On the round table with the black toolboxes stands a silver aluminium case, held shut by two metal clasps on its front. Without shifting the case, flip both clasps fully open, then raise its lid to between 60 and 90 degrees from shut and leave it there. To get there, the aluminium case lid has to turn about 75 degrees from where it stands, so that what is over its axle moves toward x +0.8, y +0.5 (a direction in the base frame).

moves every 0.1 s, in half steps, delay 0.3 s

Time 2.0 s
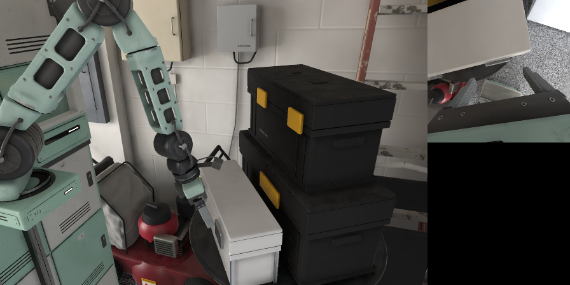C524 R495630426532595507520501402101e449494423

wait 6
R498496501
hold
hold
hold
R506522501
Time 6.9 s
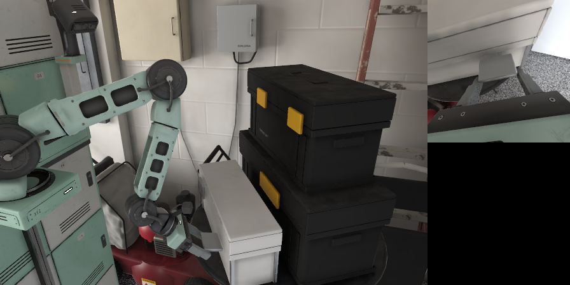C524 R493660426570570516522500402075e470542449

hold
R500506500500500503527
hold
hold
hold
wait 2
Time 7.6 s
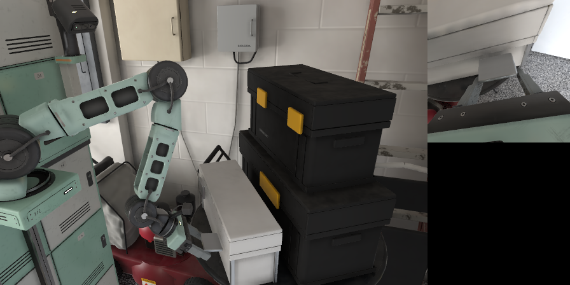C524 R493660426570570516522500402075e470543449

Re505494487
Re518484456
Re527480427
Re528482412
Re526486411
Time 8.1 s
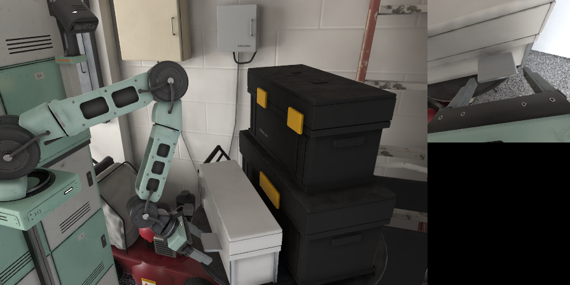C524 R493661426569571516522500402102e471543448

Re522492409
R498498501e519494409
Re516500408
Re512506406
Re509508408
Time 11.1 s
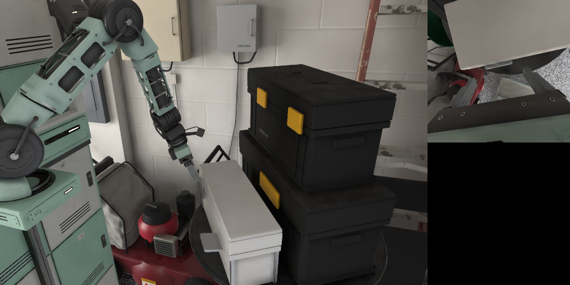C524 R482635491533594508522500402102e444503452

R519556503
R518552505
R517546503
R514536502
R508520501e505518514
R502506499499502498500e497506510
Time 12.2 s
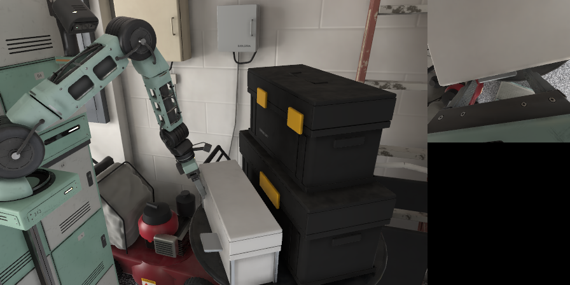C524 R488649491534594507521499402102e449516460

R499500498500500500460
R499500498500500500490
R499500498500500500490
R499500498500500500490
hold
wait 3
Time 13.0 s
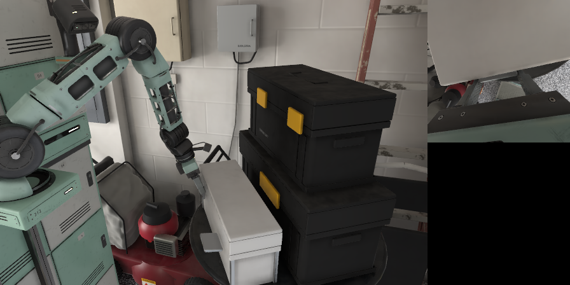C524 R488649491533594507521500402075e449516459

R498500497502500489500e500502503
R495502496504500478500
R492502496505500469500
R491504494506500467500
R489506495508500465500
R487508495508500465500
R481512494505500472500
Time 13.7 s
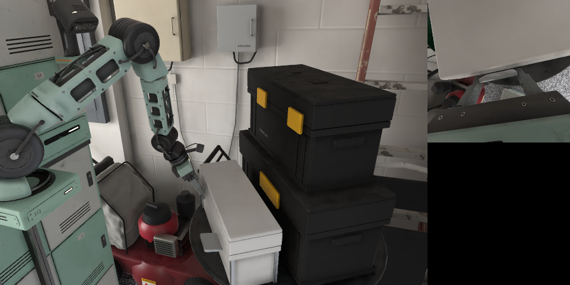C524 R487649491548587511522500402075e451517458

R477518494502500479500
R473526492500502490500
R473532492
R474538494
R482540495
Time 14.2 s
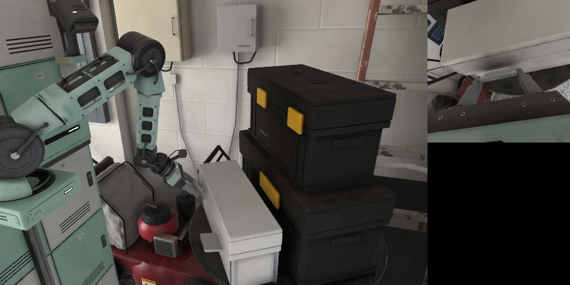C524 R484651491569571516522500402075e454526463

R488540496
R493536497
R496528498
hold
R500510500
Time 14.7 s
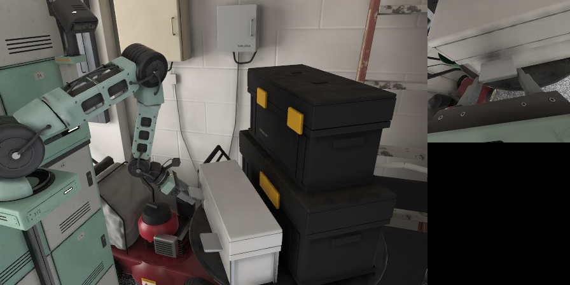C524 R479658489571569516522500402075e454534468

hold
hold
R500510500498500504527
hold
hold
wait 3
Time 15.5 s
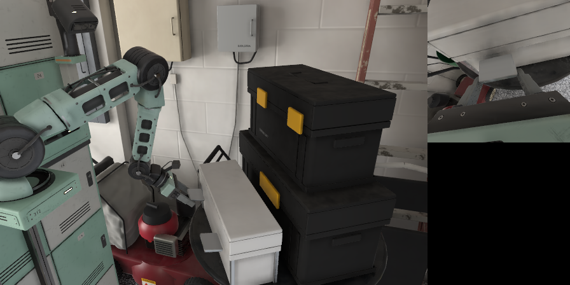C524 R479660489570569516522500402075e454537468

R496482498
R492456496
R490430492507510503500
R491420487517524507500
R498418477528540512484
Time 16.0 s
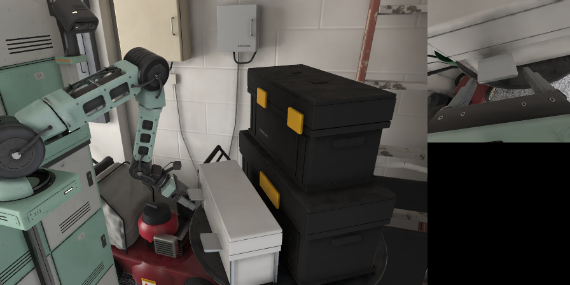C524 R479660489569571515522500402102e455536468

R507424468539552517500
R516434460545560519500
R526444450547564521500
R534456447545564519500
R540464442545564519500
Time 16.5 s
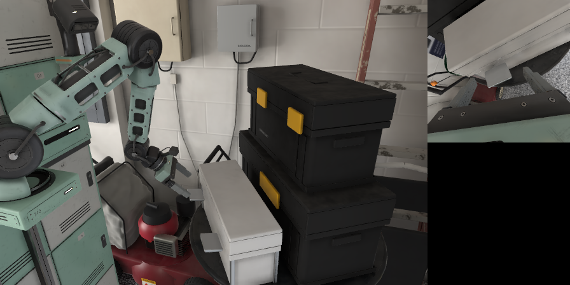C524 R478642485567574512497518402102e453518457

R545476442545564519500
R548484440547564521500
R547494442545562519500
R543506450544560518500
R532512463535546515500
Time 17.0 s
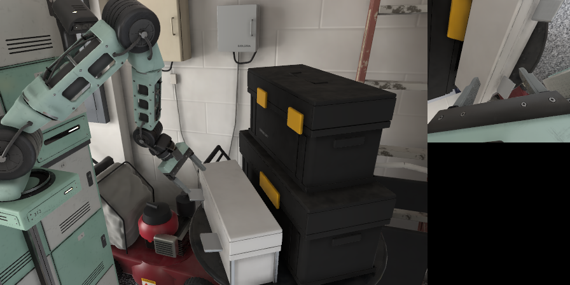C524 R487631471558581508442547434086e457506433

R518508480517524507500
R505502494506506501500
hold
hold
hold
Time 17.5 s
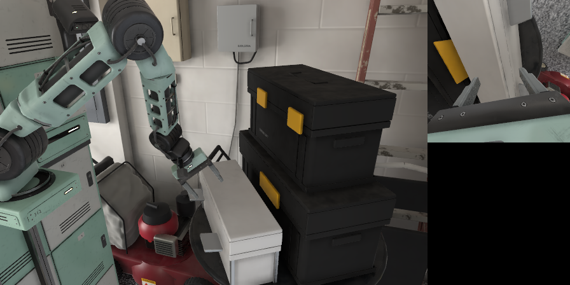C524 R497632460550586511416551482086e463507414

R511510502497500507500
R526520506495500513500
R537524508495500518500
R536524509495498518500
R532520507497498517500
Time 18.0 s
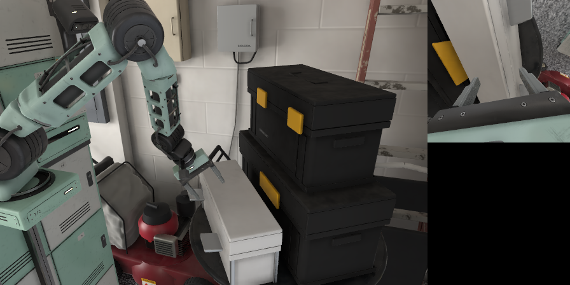C524 R498634460548587510415549482086e463507414

R527516508498500514500
R521508505
R513502505500500503500
R510494503498500501500
R511488502498500501500
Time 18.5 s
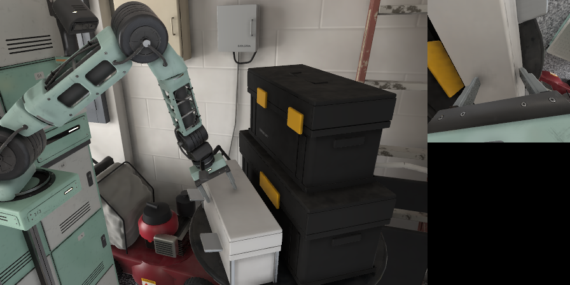C524 R507639462535593508409536480086e464510421

R514482502498500504500
R514478502499500506500
R517476503499500506500
R518472505499500506500e501498477
R519468503
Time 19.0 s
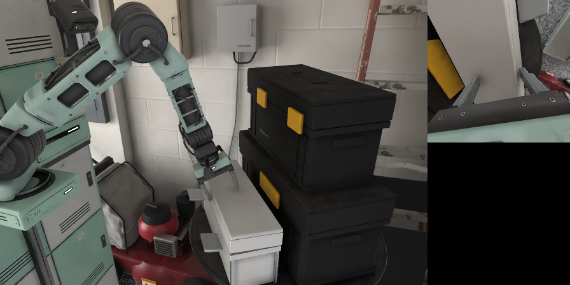C524 R508638463530595506407531479087e464510422

R522462504
R526458506501500492500
R529456507502500486500
R532456507503500483500
R532458507503500483500
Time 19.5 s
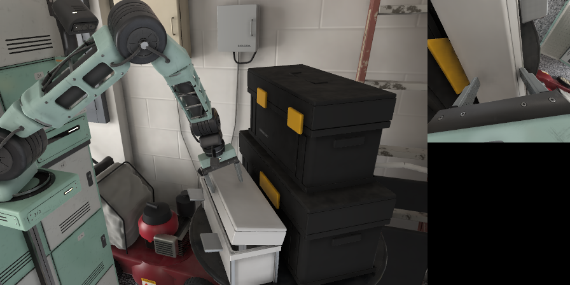C524 R511631463526597506406526479087e464509416

R535460508503502483500
R533466509503502483500
R535470508503500483500
R536474509504500485500
R544474511505500482500
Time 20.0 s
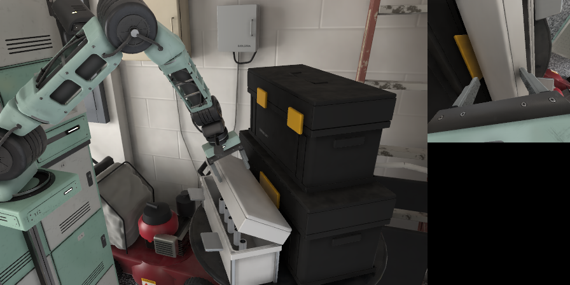C524 R517621465535593507409536480087e460504416

R554474511505500482500
R557480511503500483500
R558486513
R558492513
R558494513
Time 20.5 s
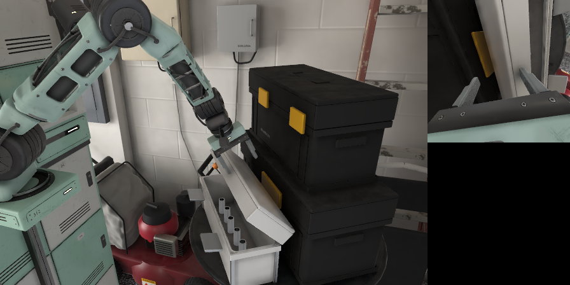C524 R524613466543590510413544480087e457501416

R555498513
R552500512
R549504510
R540506508
R526508506
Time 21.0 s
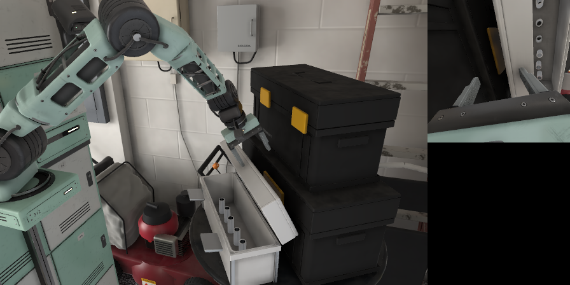C524 R534609469544589510413545479086e461505414

hold
R508512501
hold
hold
R497488500
R485464496
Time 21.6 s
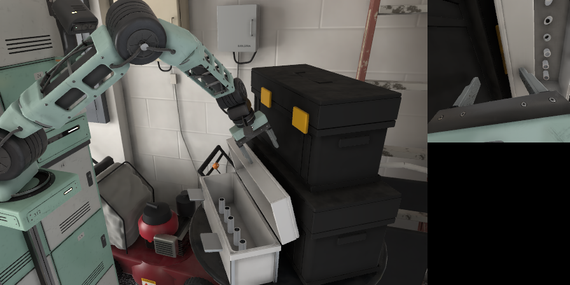C524 R541608470545589510414546479086e464509414

R465436492501502494500
R446424489500502497524
R428426484e431426485
R417436483e422426486
R417452483
R428468484500500500500
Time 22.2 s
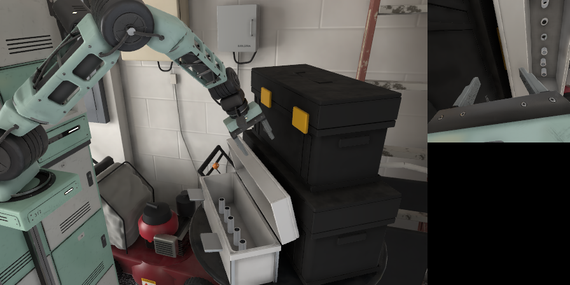C524 R535598469547588510414548481086e457500411

R454484491
R482494498
hold
hold
hold
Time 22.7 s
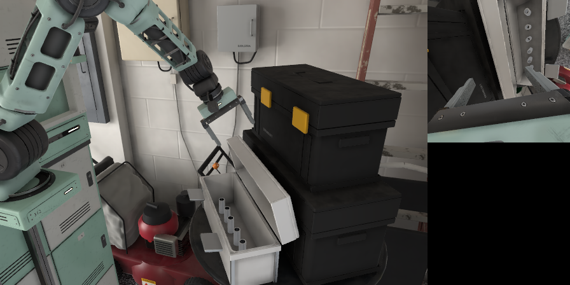C524 R518587465548587510415549481110e441486409

hold
hold
hold
hold
hold
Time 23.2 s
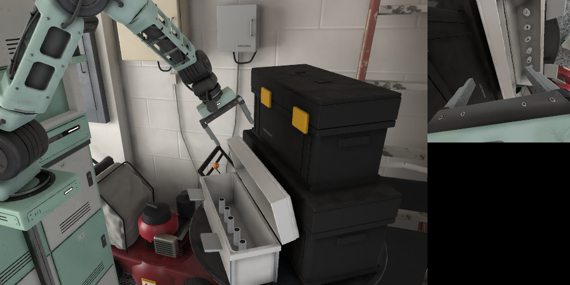C524 R517587465547588510415548481110e441486409

hold
hold
hold
hold
hold
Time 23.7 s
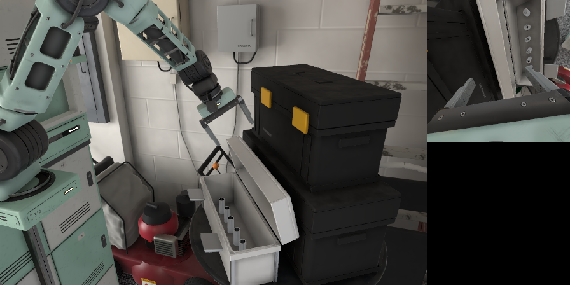C524 R517587465547588510415548481110e441486409

done
